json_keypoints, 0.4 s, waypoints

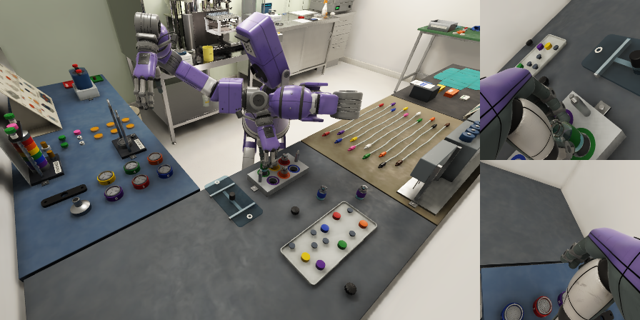R 402 -418 307, 0 0 -100, 100 0 0, 96, tips 15 -12 123, 21 106 124, 4 106 125, -13 107 122. L 448 -36 83, 0 0 -100, -92 -39 0, 22, tips 15 -28 124, 24 -65 125, 6 -66 125, -10 -42 56. Base. Camera 1146 -97 672, -77 -3 -64, -5 100 1
{"right": {"points": [402.2, -417.7, 427.1, 344.2, -417.7, 307.1, 460.2, -417.8, 307.1], "thumb": [14.9, -12.0, 123.1], "index": [21.1, 105.6, 124.2], "middle": [3.9, 106.3, 125.3], "ring": [-12.6, 106.7, 121.6]}, "left": {"points": [447.6, -36.0, 203.3, 428.3, -44.5, 83.3, 467.2, -28.1, 83.3], "thumb": [15.1, -28.4, 124.0], "index": [23.9, -65.4, 125.4], "middle": [5.6, -65.7, 124.9], "ring": [-10.0, -42.1, 56.2]}, "base": [0.0, 0.0, 0.000]}

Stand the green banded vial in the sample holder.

{"right": {"points": [402.2, -417.9, 427.0, 344.2, -417.9, 307.0, 460.2, -417.9, 307.1]}, "left": {"points": [448.8, -35.0, 190.0, 435.6, -41.1, 70.2, 460.7, -30.6, 69.9], "thumb": [16.9, -46.0, 118.6], "index": [22.9, -54.7, 122.4], "middle": [5.5, -57.3, 122.0], "ring": [-9.9, -41.3, 56.6]}, "base": [0.1, 0.0, 0.000]}
